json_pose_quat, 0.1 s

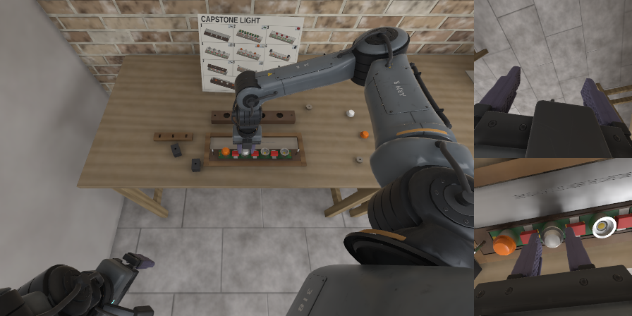R 409 -371 891, 0 0 -100, -79 -62 0, 36. L 340 121 1077, 0 0 -100, 20 -98 0, 94. Base. Head -52 63. Camera 199 -50 1567, 28 -36 -89, -79 -62 0
{"right": {"position": [0.409, -0.371, 0.891], "rotation": [0.002, 0.899, -0.437, 0.000], "gripper": 0.036}, "left": {"position": [0.340, 0.121, 1.077], "rotation": [0.001, 0.995, 0.098, -0.001], "gripper": 0.094}, "base": [0.000, 0.000, 0.000], "head": [-0.906, 1.100]}

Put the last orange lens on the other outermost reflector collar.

{"right": {"position": [0.394, -0.387, 0.914], "rotation": [0.002, 0.899, -0.437, 0.001]}, "head": [-0.904, 1.100]}
